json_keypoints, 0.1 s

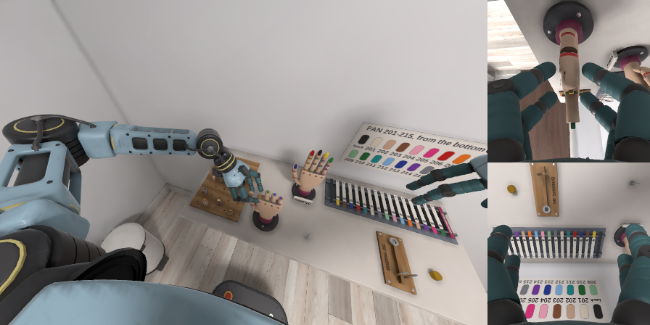R 419 -329 316, 0 0 -100, 0 100 0, 112, tips 19 -66 131, 19 66 131, -19 66 131, -19 -66 131. L 396 87 154, -1 -58 -82, 100 -8 4, 25, tips 18 21 131, 19 -21 131, -19 -21 131, -19 21 131. Base. Camera 127 25 617, 63 22 -75, 33 -94 0
{"right": {"points": [419.5, -328.7, 436.2, 419.3, -394.7, 316.3, 419.3, -263.0, 316.2], "thumb": [18.6, -65.9, 131.1], "index": [18.6, 65.7, 131.2], "middle": [-18.6, 65.7, 131.2], "ring": [-18.6, -65.7, 131.2]}, "left": {"points": [397.6, 156.0, 251.4, 418.8, 84.7, 154.5, 373.6, 88.4, 152.5], "thumb": [18.3, 20.8, 130.8], "index": [18.6, -20.8, 131.0], "middle": [-18.6, -20.7, 131.1], "ring": [-18.6, 21.1, 131.0]}, "base": [0.0, 0.0, 0.000]}

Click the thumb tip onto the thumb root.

{"right": {"points": [419.6, -328.8, 436.1, 419.3, -394.7, 316.2, 419.3, -263.0, 316.1]}, "left": {"points": [397.4, 156.1, 251.2, 414.1, 85.2, 154.1, 378.0, 88.1, 152.5], "thumb": [18.3, 16.9, 130.8], "index": [18.6, -15.8, 131.0], "middle": [-18.6, -15.8, 131.1], "ring": [-18.6, 16.2, 131.0]}, "base": [-0.1, 0.0, 0.000]}
